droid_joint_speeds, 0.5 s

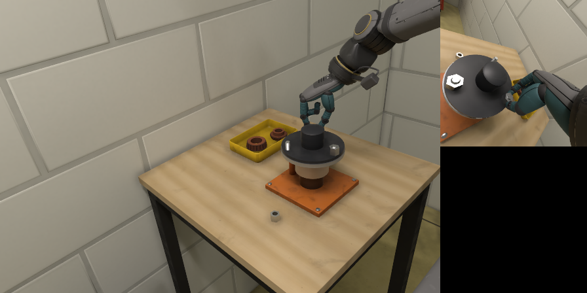R joints -30 5 -44 114 43 44 -73, 475 -8 125, -1 -1 -100, 84 54 -2, 2, tips 8 29 103, 16 50 105, 5 37 54. Torso joints 447. Base. Camera 67 562 504, 69 -52 -51, -65 -75 -12

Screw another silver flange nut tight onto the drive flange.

[0.17, -0.15, 0.61, 0.15, -2.08, -0.23, 3.22, 1.00, 0.002, -0.002, 0.000, 0.000, 0.000, 0.000, 0.000, 0.002, -0.002, 0.000, 0.000, 0.000, 0.000]
